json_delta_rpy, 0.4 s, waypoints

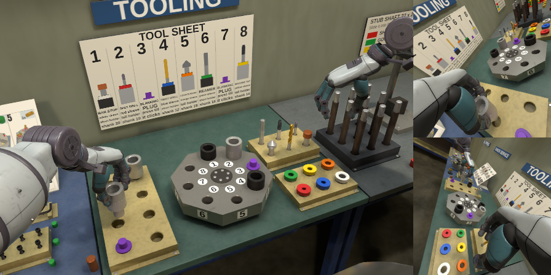R 722 -334 244, 0 0 -100, 55 84 0, 45, tips 22 25 153, 34 91 155, 9 91 154. L 766 317 150, 0 1 -100, -77 64 0, 41, tips 21 -28 153, 35 -89 155, 8 -89 154. Base. Camera 64 318 766, 77 -29 -57, -37 -93 -4

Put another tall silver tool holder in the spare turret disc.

{"right": {"position": {"x": -0.1, "y": -0.6, "z": 0.3}, "rotation": {"roll": 0.0, "pitch": -0.1, "yaw": 0.0}, "thumb": {"thumb_x": 0.0, "thumb_y": -0.5, "thumb_z": 0.1}, "index": {"index_x": 0.0, "index_y": -0.2, "index_z": -0.3}, "middle": {"middle_x": 0.5, "middle_y": 0.0, "middle_z": 0.1}}, "left": {"position": {"x": -23.7, "y": -90.3, "z": 35.1}, "rotation": {"roll": 0.0, "pitch": -0.1, "yaw": 3.9}, "grip": 0.22, "thumb": {"thumb_x": 3.0, "thumb_y": -31.2, "thumb_z": -9.1}, "index": {"index_x": -2.7, "index_y": 17.6, "index_z": -4.2}, "middle": {"middle_x": -0.7, "middle_y": 15.3, "middle_z": -5.0}}, "base": {"forward": 0.1, "left": 0.0, "turn_left": 0.0}}
